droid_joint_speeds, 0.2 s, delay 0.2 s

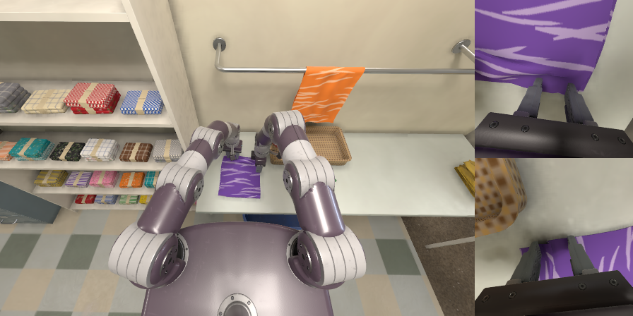R joints -10 76 4 75 0 25 -77, 515 -110 17, -1 0 -100, -100 7 1, 46. L joints -18 88 1 47 -1 40 11, 581 25 16, 6 -1 -100, 14 99 0, 39. Torso joints 818. Base. Head 0 57. Camera 14 0 880, 54 0 -84, 0 -100 0

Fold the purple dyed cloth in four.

[0.01, 0.04, -0.02, -0.06, 0.00, 0.03, -0.01, 0.45, 0.01, -0.01, 0.00, 0.01, 0.00, 0.00, -0.02, 0.54, 0.000, 0.000, 0.000, 0.00, 0.00, 0.00]
